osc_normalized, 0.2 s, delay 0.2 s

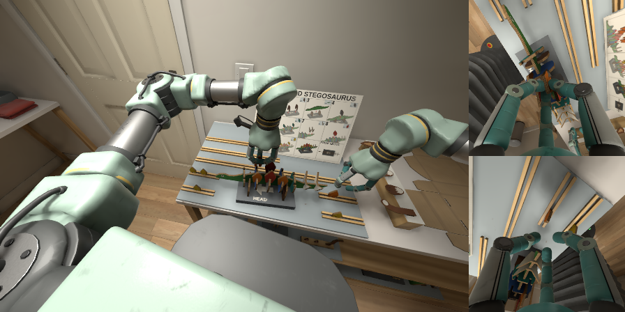R 495 -221 125, -2 13 -99, -99 -16 0, 24, tips 0 -20 146, 17 10 147, -17 10 146. L 442 66 192, 4 2 -100, 96 27 4, 1, tips 0 11 145, 5 -5 144, -5 -5 144. Base. Camera 100 27 585, 62 23 -75, 35 -94 0

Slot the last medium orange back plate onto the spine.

[0.005, 0.001, -0.112, 0.000, 0.000, 0.000, 0.66, 0.000, 0.000, 0.000, 0.000, 0.000, 0.000, 0.000, 0.000, 0.000, 0.000, 0.000, 0.000, 0.000, 0.000, 0.000, 0.71, 0.000, 0.000, 0.000, 0.000, 0.000, 0.000, 0.000, 0.000, 0.000, 0.000, 0.000, 0.000]
